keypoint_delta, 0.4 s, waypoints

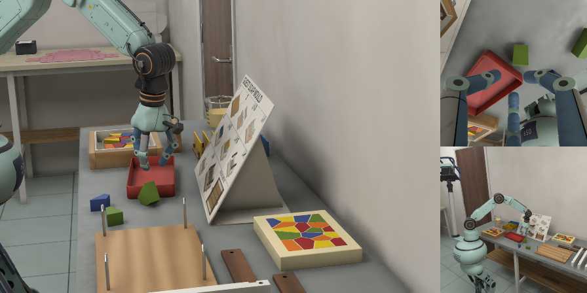R -183 481 1663, -11 98 14, -96 -6 -29, 37, tips 0 -29 146, 22 12 145, -21 12 145. Base. Camera 586, -1 26 97, 100 3 0

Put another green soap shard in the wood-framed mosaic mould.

R498504491503501503486497504t500499501i505503501m494503502
